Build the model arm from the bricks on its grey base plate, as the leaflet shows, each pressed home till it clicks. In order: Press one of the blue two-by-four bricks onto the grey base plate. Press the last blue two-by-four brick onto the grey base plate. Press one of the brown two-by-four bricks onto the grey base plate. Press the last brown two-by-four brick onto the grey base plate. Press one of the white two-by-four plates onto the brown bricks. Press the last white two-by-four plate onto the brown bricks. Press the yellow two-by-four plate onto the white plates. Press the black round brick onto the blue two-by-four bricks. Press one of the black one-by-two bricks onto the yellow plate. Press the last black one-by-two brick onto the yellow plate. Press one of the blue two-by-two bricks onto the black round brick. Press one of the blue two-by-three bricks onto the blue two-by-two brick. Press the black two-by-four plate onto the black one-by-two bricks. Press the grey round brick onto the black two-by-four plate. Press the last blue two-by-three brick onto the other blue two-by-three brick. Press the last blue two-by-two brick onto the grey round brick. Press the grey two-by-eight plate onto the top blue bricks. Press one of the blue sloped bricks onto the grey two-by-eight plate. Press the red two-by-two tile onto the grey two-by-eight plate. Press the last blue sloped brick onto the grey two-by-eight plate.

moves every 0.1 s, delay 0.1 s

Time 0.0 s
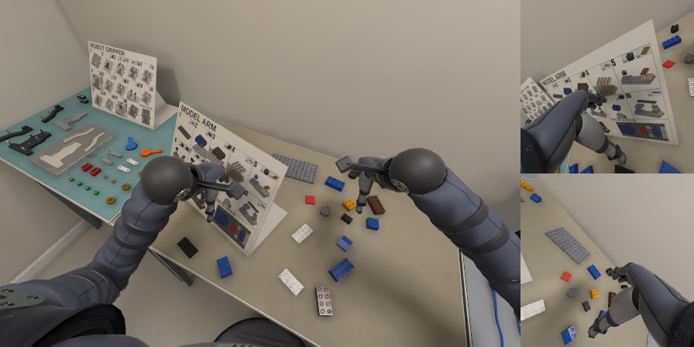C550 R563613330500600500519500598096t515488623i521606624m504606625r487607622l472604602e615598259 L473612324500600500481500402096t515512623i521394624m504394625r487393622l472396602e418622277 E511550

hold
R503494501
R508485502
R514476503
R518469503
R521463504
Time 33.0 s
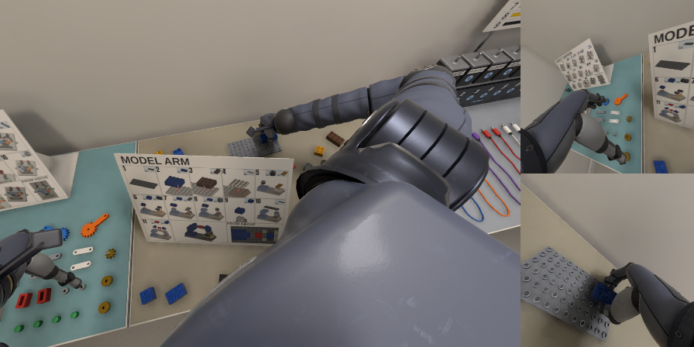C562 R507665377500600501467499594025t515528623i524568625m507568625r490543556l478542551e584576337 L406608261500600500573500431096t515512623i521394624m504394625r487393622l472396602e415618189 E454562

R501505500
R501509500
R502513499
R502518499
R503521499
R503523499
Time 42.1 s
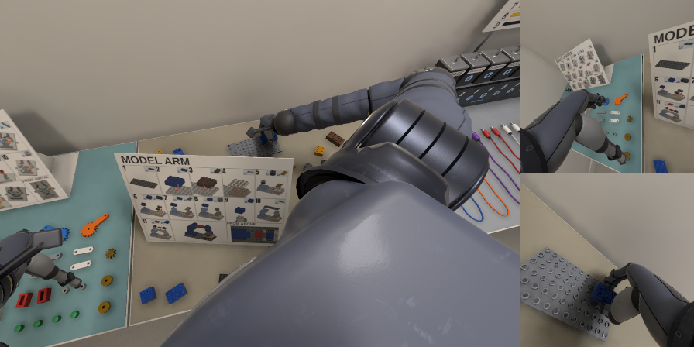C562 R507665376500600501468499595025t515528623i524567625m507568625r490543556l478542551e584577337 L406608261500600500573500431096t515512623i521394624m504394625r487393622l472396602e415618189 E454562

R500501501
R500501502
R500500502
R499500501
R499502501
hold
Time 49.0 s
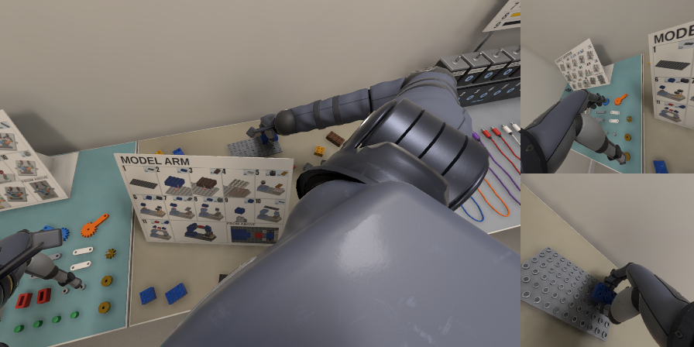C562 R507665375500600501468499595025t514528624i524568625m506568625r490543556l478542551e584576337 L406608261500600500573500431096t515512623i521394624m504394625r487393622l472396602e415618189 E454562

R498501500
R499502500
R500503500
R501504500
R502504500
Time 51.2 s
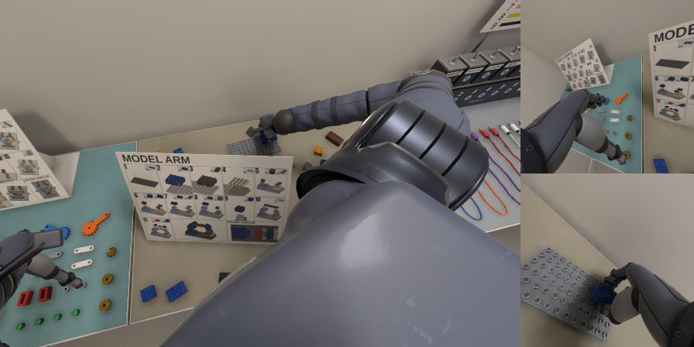C562 R506665378500600501467499594025t514528623i524568625m506568625r490543556l478542551e583578339 L406609262500600501573500431096t515512623i521394624m504394625r487393622l472396602e415618191 E454562

R502518500
R502511500
R501505501
R500501501t504531488i498484495m499485494
R500500500t501511497i499495499m500495498
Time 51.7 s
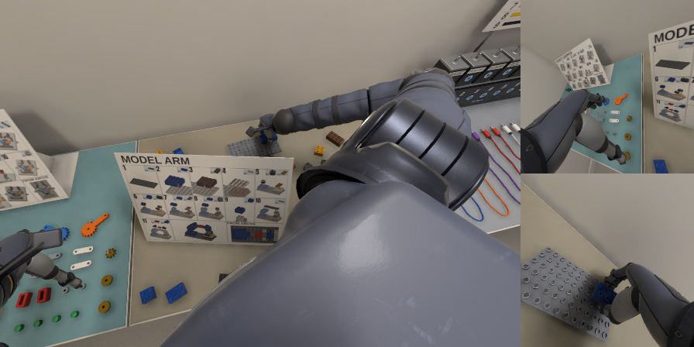C562 R507665376500600500467500594025t514528624i524567625m506568625r490543556l478542551e584577337 L406608261500600500573500431096t515512623i521394624m504394625r487393622l472396602e415618189 E454562

Rt500499500i500501500m500501500
Rt500498500i500502500m500502500
Rt500497500i500503500m500503500
Rt500497500i500504500m500504500
Rt500494500i500505500m500505500r500498503l500498504
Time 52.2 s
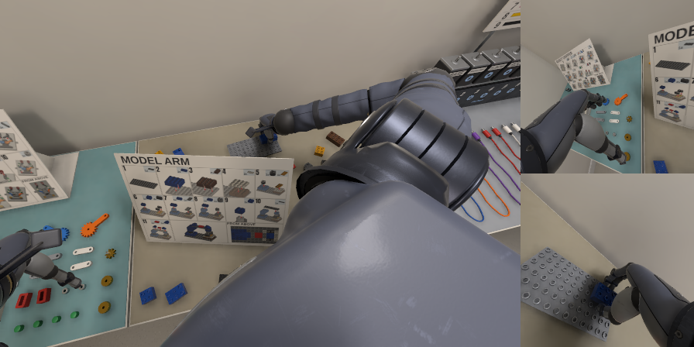C562 R507665376500600501467499594030t514525624i524570625m506571625r490543556l478542551e584577337 L406608261500600500573500431096t515512623i521394624m504394625r487393622l472396602e415618189 E454562

Rt501494500i500502500r500498506l500499503
R500500500t501494501m500502500r500499504l501498506
R500495500t501499501i499499500r500500502l501500503
R500490500r500500502l500500503
R500490501t500502500m500498500l500500502
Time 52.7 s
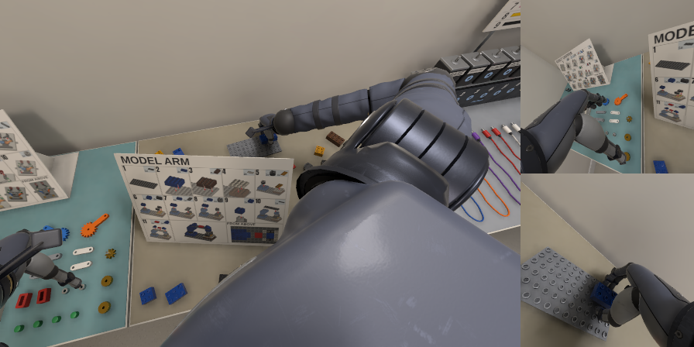C562 R507664376500600501467499594041t515518624i524574625m506575625r490541561l479540556e584576337 L406608261500600500573500431096t515512623i521394624m504394625r487393622l472396602e415618189 E454562

R500492500r500500502
R500495500t500501500r500500502
Rl500500501
Rr500500502
Rt500504500i500496500m500496500r500499502l501499501
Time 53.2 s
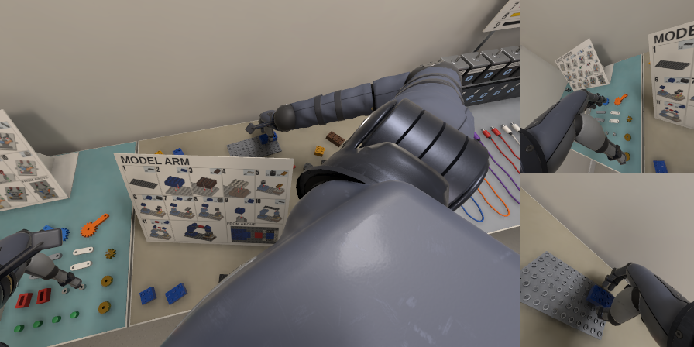C562 R507660376500600501467499594038t515520625i523573625m506573625r490541564l478540559e585574337 L406608261500600500573500431096t515512623i521394624m504394625r487393622l472396602e415618189 E454562

Rt500506500i500495500m500495500
Ri500495500m500495500
Rt500505500i500495500m500495500
Rt500505500i500495500m500495500
Rt500505500i500495500m500495500
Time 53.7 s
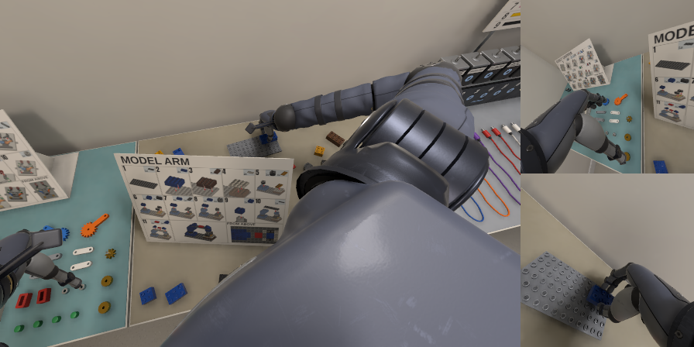C562 R507660376500600501467499594024t515527625i523567625m506566625r490540566l479539559e585574337 L406608261500600500573500431096t515512623i521394624m504394625r487393622l472396602e415618189 E454562

Rt500505500i500495500m500495500
Rt500500499i500495500m500500499
Ri500494500m500500499
Rt501513496i499495498m500494497r500500499l500500499
Rt501511498i499498499m500495499r500500498
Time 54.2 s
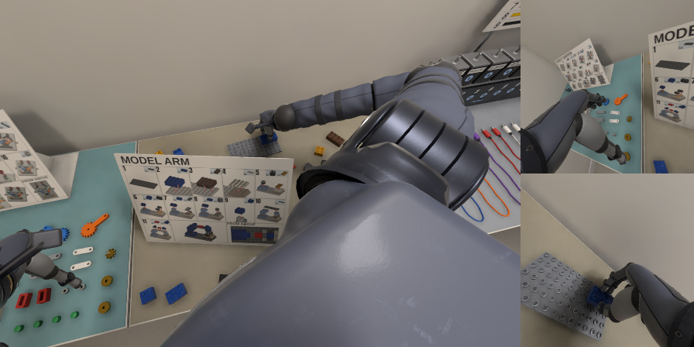C562 R507660376500600501467499594019t515528624i524561626m506565625r490540566l479539559e585574337 L406608261500600500573500431096t515512623i521394624m504394625r487393622l472396602e415618189 E454562

R500504500l500501498
R500507500t502507499i500496499r500501498
R501509500
R501513500
R502518500
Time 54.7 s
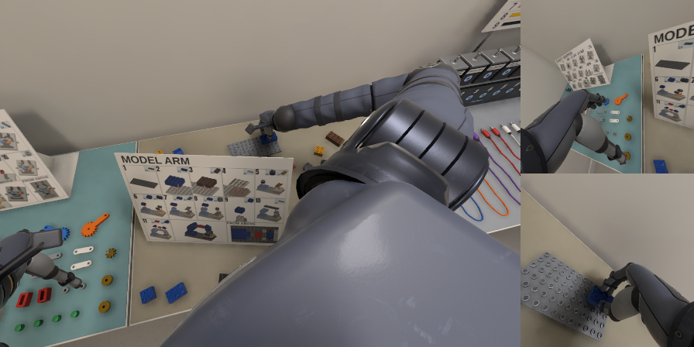C562 R506661377500600502467498594016t514531624i524562626m506562624r490541563l479540557e584575338 L406608261500600500573500431096t515512623i521394624m504394625r487393622l472396602e415618190 E454562

R503521499t502508498i499497499
R503523498
R503525498
hold
R504525499
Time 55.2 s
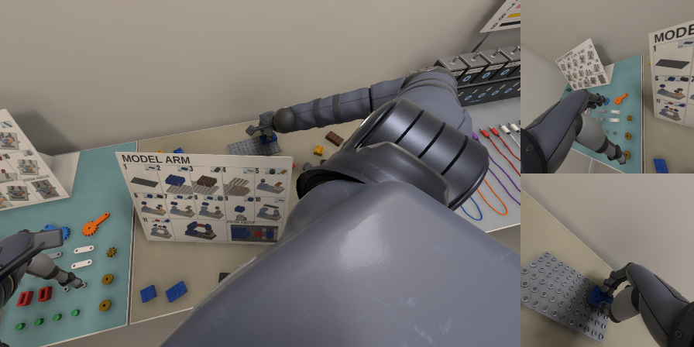C562 R506662378499600503467497594016t513530624i523561625m506560624r490541563l479540557e584576339 L406609262500600501573500431096t515512623i521394624m504394625r487393622l472396602e415618191 E454562

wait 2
R503519499
R502512499
R502508500
R501504500
R501503500
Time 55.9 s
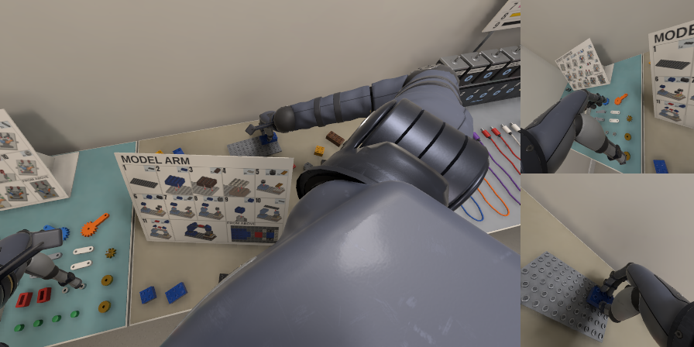C562 R506661376500600502467498594016t513530624i523561625m506561624r490541563l479540557e585575337 L406608261500600500573500431096t515512623i521394624m504394625r487393622l472396602e415618189 E454562

R501503500
hold
Rt502507499m500498499
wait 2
R500491501
R497480501500498500500t501505499
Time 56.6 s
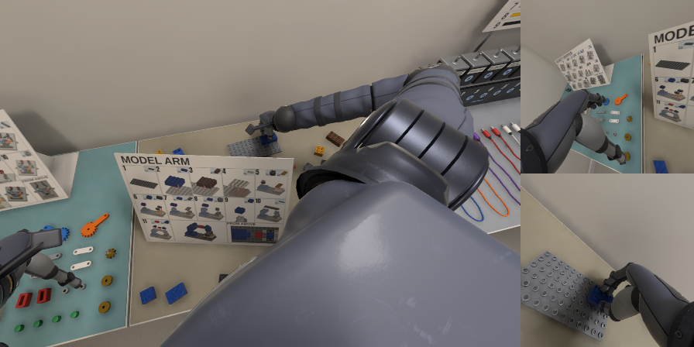C562 R507661376500600501467499594015t514531624i524562626m506562624r490541563l479540557e585575337 L406608261500600500573500431096t515512623i521394624m504394625r487393622l472396602e415618189 E454562

R490478504500492500500t500499500i500502500m500500501
R483482505500486500500t499490501i501508501m500507501r500500502l500500501
R479486506500483500500t500483501i501516501m500516501
R477490507500482500500t501477500i500521500m500522500
R478493507500482500500t501474500i500525499m500526500r500499501l500499501
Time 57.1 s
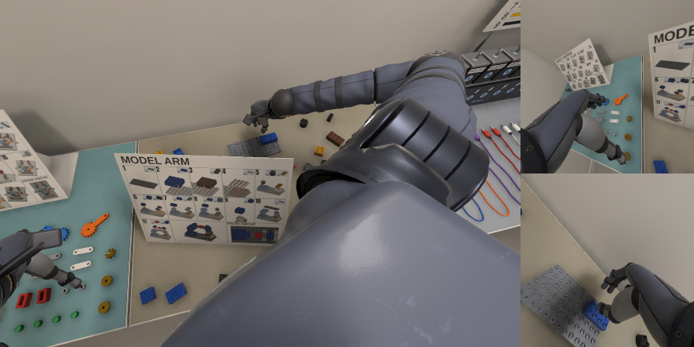C562 R499651378500600501447499585032t514524624i524571626m506571625r491541565l479540558e584570339 L406608261500600500573500431096t515512623i521394624m504394625r487393622l472396602e415618189 E454562

R479494506500482500500t500480500i500519499
R482495503500481500500i500511500
R484495501500481501500t500496500l500500501
R488496499500482501500
R491497496500482500500
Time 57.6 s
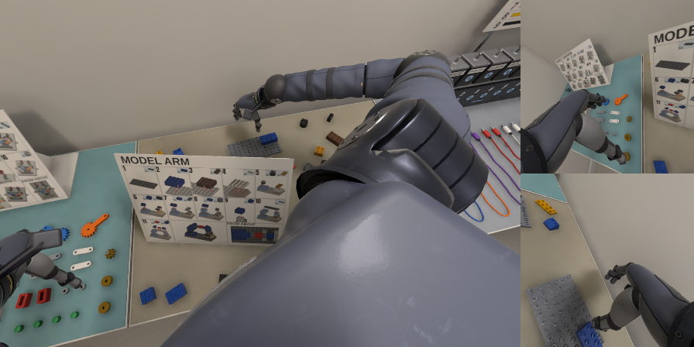C562 R489648380500600501421499561078t515500624i524594625m506593625r491540566l478539559e580571342 L406608261500600500573500431096t515512623i521394624m504394625r487393622l472396602e415618189 E454562

R495498493500481500500
R497498491500481500500
R501499489500482500500
R504500486500482500500
R507501484500481500500
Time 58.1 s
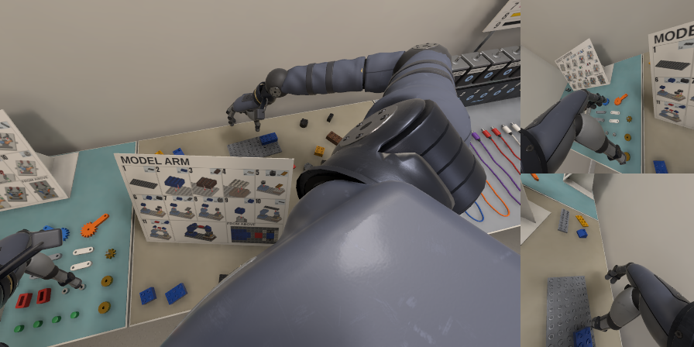C562 R487647375500600501405500531078t515500624i524594625m506593625r491540566l478539560e579569343 L406608261500600500573500431096t515512623i521394624m504394625r487393622l472396602e415618189 E454562

R509501481500481500500
R512502478500481500500
R516503476500481500500
R519504475499481500500
R521504474499482500500
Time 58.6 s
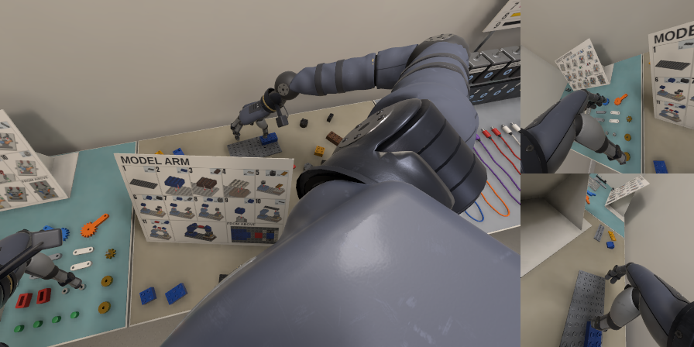C562 R494648364499600501400499495078t515500624i524594625m506593625r491540566l478539560e583564342 L406608261500600500573500431096t515512623i521394624m504394625r487393622l472396602e415618189 E454562

R524504473500482500500
R527504473500481500500
R530504473500481500500
R533505473500481500500
R536505472500481499500
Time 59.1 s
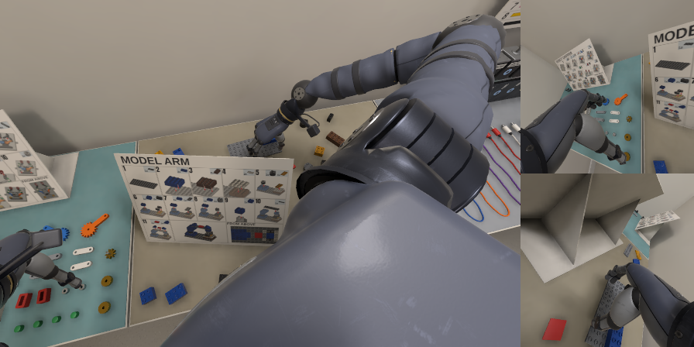C562 R508650349499600501408499461078t515500624i524594625m506593625r491540566l478539560e588556340 L406608261500600500573500431096t515512623i521394624m504394625r487393622l472396602e415618189 E454562

R539505472500481499500
R542505472500481500500
R543505472499482500500
R545505473499482500500
R546505473500482500500
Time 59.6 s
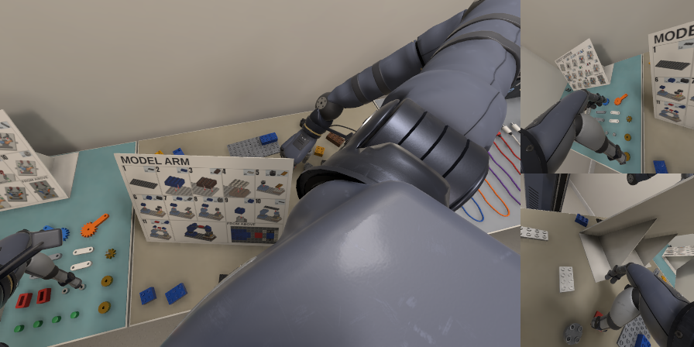C562 R531653334499600500427499432078t515500624i524594625m506593625r491540566l478539560e591543338 L406608261500600500573500431096t515512623i521394624m504394625r487393622l472396602e415618189 E454562

R546505474500483499500
R547506475500484499500
R547506475500484500500
R546506475500485500500
R543506478500486499500
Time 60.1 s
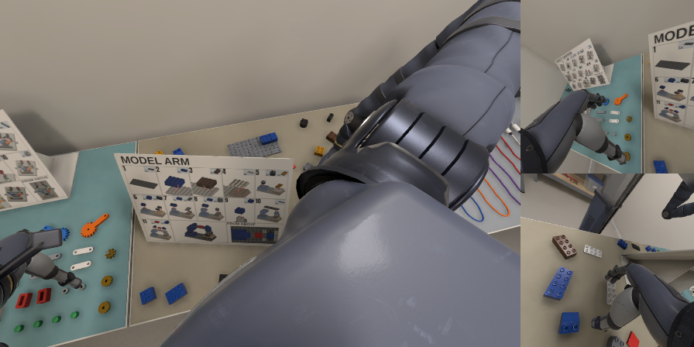C562 R557656319499600500451500413078t515500624i524594625m506593625r491540566l478539560e591535336 L406608261500600500573500431096t515512623i521394624m504394625r487393622l472396602e415618189 E454562

R537506481500487499500
R529508485500490500500
R520508489499493500500
R510505494
R503502498500499499500
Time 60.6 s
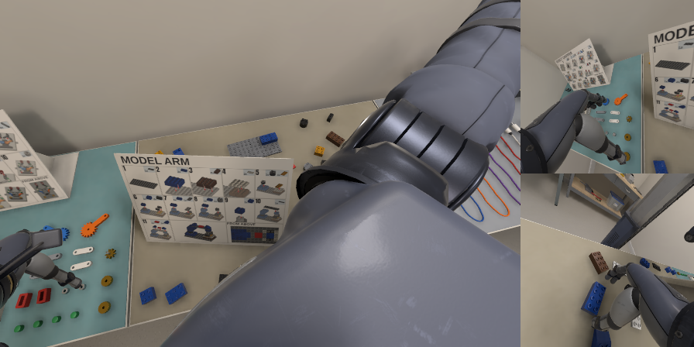C562 R573660311499600500468499405078t515500624i524594625m506593625r491540566l478539560e592535336 L406608261500600500573500431096t515512623i521394624m504394625r487393622l472396602e415618189 E454562

hold
hold
R501501500
R503503500
R504507499
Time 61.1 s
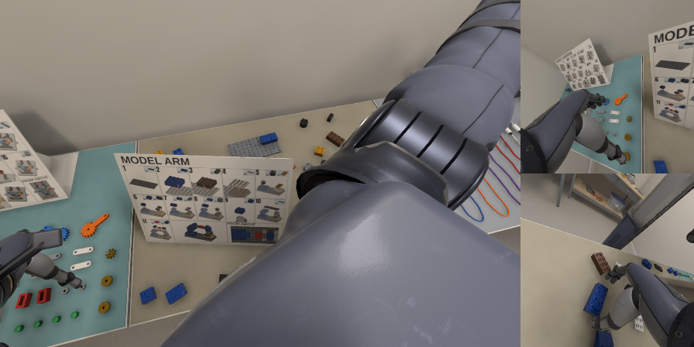C562 R573660311500600500469500405078t515500624i524594625m506593625r491540566l478539560e592535336 L406608261500600500573500431096t515512623i521394624m504394625r487393622l472396602e415618189 E454562

R503510499
R502512500
R501512500
R500509500
R500505500
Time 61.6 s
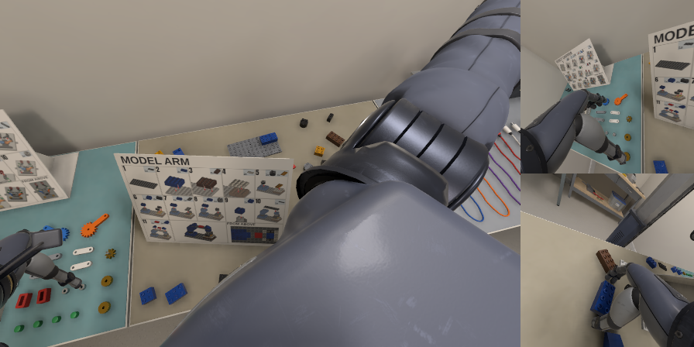C562 R575666310500600500469500405077t515500624i524594625m506593625r491540566l478539560e592540336 L406608261500600500573500431096t515512623i521394624m504394625r487393622l472396602e415618189 E454562

R500502500
hold
Rt500504500i500496500m500495501
Rt500505500
Rt500505500i500495500m500495500
Rt500505500i500495500m500495500
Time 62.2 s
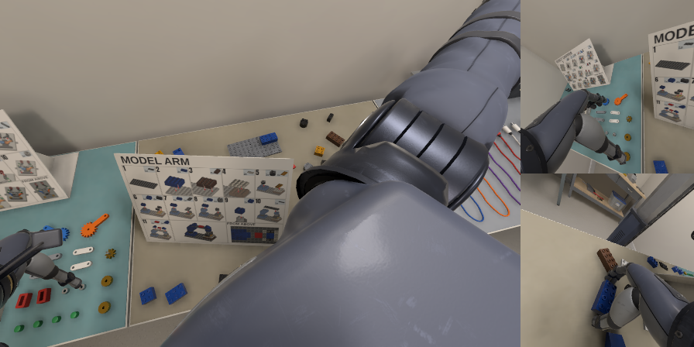C562 R575667310500600500469500405071t515503624i524591625m506589625r491540566l478539560e592542336 L406608261500600500573500431096t515512623i521394624m504394625r487393622l472396602e415618189 E454562

Rt500505500i500495500m500495500
Rt500505500i500495500m500495500
Rt500504500i500495500m500495500
Rt500499500i500495500m500500499
Rt500506500i500498500m500498500
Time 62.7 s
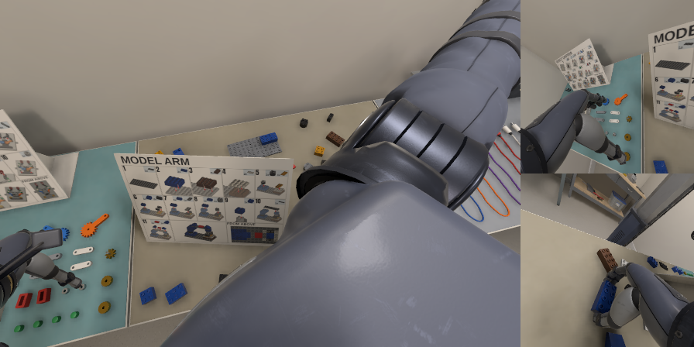C562 R575667310500600500469500405060t515508624i524584625m506583626r491540566l478539560e592542337 L406608261500600500573500431096t515512623i521394624m504394625r487393622l472396602e415618189 E454562

Rt501517499i499495500m500494499r499501498l501500498
Rt502526497i499491499m500489498r500500497
Rt502526497i499489499m500488498r500500497l501500497
Rt501526496i499486498m500486497r500500497l501500497
Rr500500497
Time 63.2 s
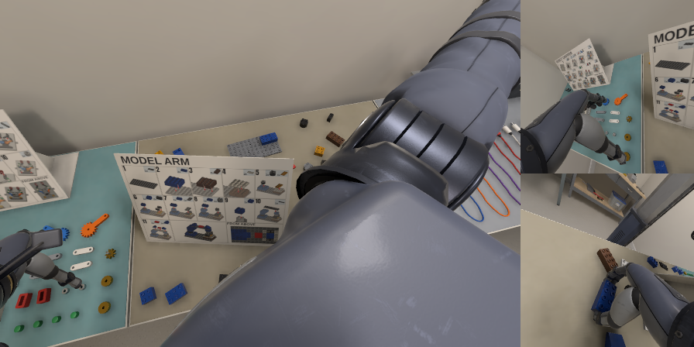C562 R575667310500600500469500405058t515510624i524583625m507583625r490540563l479539557e592542336 L406608261500600500573500431096t515512623i521394624m504394625r487393622l472396602e415618189 E454562

Ri499487499m499486497r500500497l500500498
Rr500500497l500500498
hold
R500498500r500501498l500501498
R500489500
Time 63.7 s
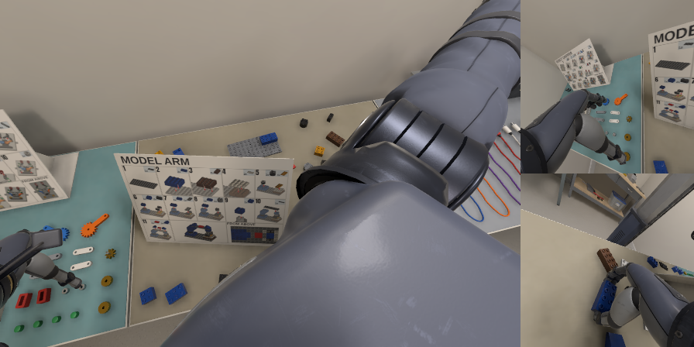C562 R575667310500600500469500405058t515510624i524583625m506583625r491540559l479539554e592542336 L406608261500600500573500431096t515512623i521394624m504394625r487393622l472396602e415618189 E454562

R498478501
R491472507500502500500r499501498l500501498
R481472514500506500500
R471479522500509500500
R463488529500512500500r500502499l500501499
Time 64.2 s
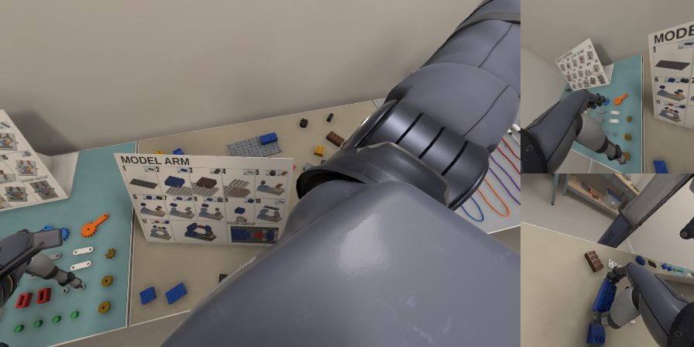C562 R569655315500600500463500407058t515510624i523583625m506583625r490541556l478541551e592531335 L406608261500600500573500431096t515512623i521394624m504394625r487393622l472396602e415618189 E454562

R459493532500514500500
R459495532500515500500
R459496532500516501500
R459497532500517501500
R458498533500517500500
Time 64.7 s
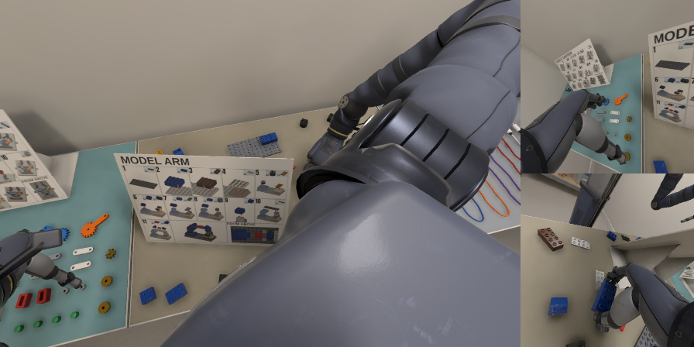C562 R547651332500600500439500421058t515510624i523583625m506583625r490543555l478542551e592534335 L406608261500600500573500431096t515512623i521394624m504394625r487393622l472396602e415618189 E454562

R459499533500518500500
R461501535501518501500
R463502537501517501500
R465503538500517500500
R466504538500517500500
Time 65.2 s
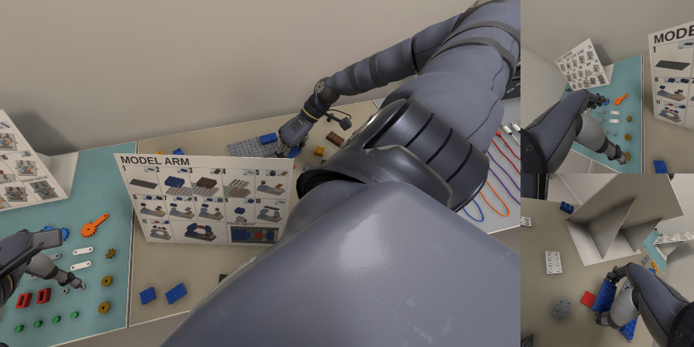C562 R525652352500600500417500445058t515510624i523583625m506583625r490543555l478542551e590546338 L406608261500600500573500431096t515512623i521394624m504394625r487393622l472396602e415618189 E454562

R470506535501516500500
R476509531501514500500
R485513520501509500500
R492516509501504500500
R497511503
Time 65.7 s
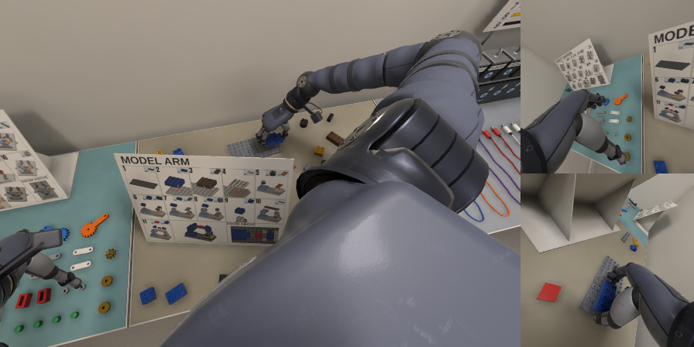C562 R512657367500600500406500466058t515510624i523583625m506583625r490543555l478542551e585562341 L406608261500600500573500431096t515512623i521394624m504394625r487393622l472396602e415618189 E454562

hold
R501500500
hold
hold
R502502498
R503504497
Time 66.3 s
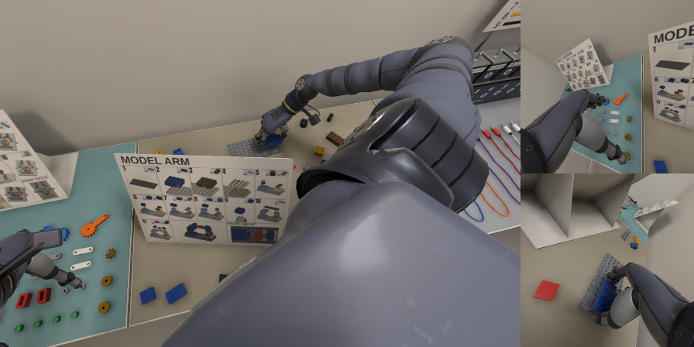C562 R512659368500600500406500467058t515510624i523583625m506583625r490543555l478542551e584564341 L406608261500600500573500431096t515512623i521394624m504394625r487393622l472396602e415618189 E454562

R503507498
R501509499
R498509501
R496506503500499500500
R497504503
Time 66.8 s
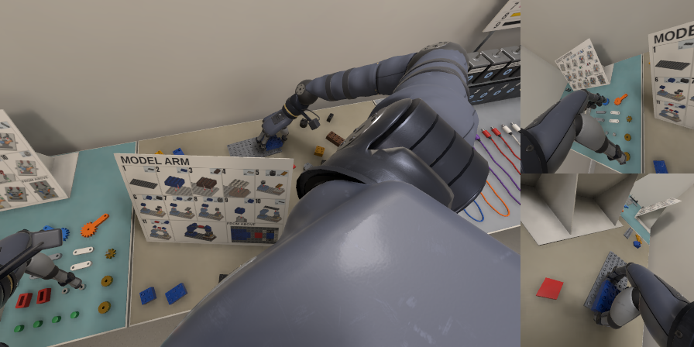C562 R512663367500600500406500467058t515510624i523583625m506583625r490543555l478542551e584567341 L406608261500600500573500431096t515512623i521394624m504394625r487393622l472396602e415618189 E454562

R498502501
R499502500
R499502500
R500502500
R500502500
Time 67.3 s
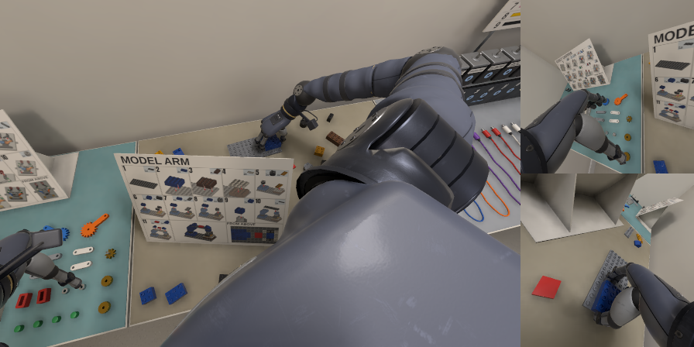C562 R511664368500600500406500466058t515510624i523583625m506583625r490543555l478542551e582569341 L406608261500600500573500431096t515512623i521394624m504394625r487393622l472396602e415618189 E454562

hold
hold
R500499500
R499497501
hold
hold
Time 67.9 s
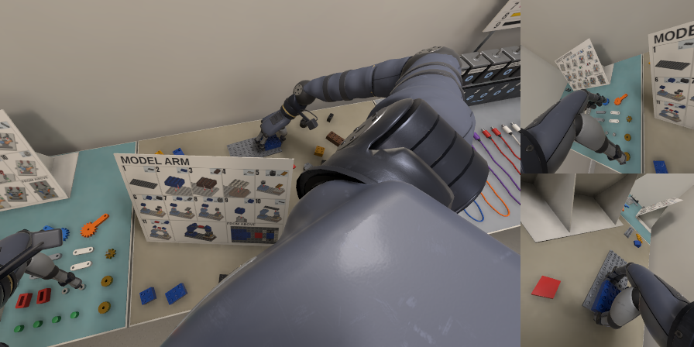C562 R511664368500600500406500466058t515510624i523583625m506583625r490543555l478542551e582569341 L406608261500600500573500431096t515512623i521394624m504394625r487393622l472396602e415618189 E454562

R499500499
R500501499
R500502500
R500503500
hold
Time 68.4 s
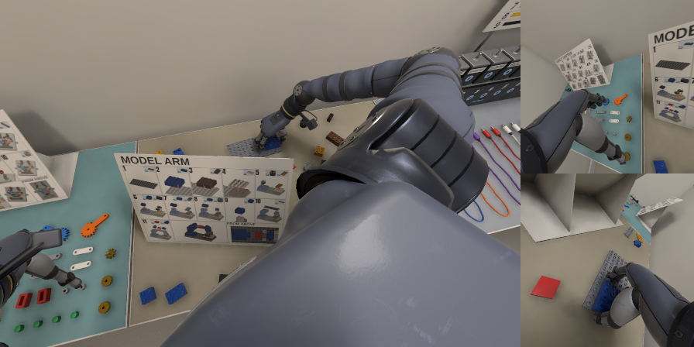C562 R511665368500600500406500466058t515510624i523583625m506583625r490543555l478542551e582569341 L406608261500600500573500431096t515512623i521394624m504394625r487393622l472396602e415618189 E454562

hold
R501504499t501531494i499485498m500484496
R501507499t503542489i499479497m500478495
R501511499t503543488i499478497m500478494
R502515499t503545487i498477496m499477494
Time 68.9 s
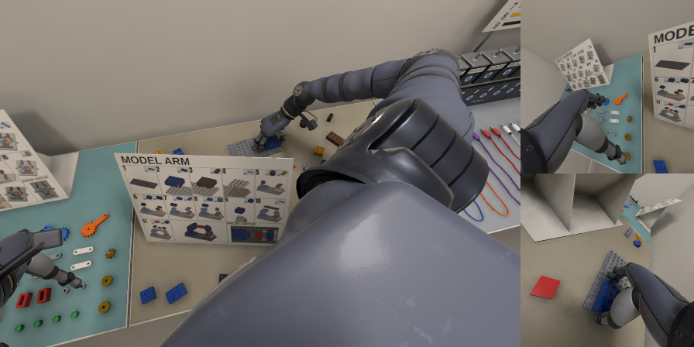C562 R511665369499600500406499466057t515510624i524583625m507582625r490543555l478542551e582570341 L406608261500600500573500431096t515512623i521394624m504394625r487393622l472396602e415618189 E454562

R502518499t504545487m499478494
R503519499500499498500
R503519499
hold
R503519499
hold
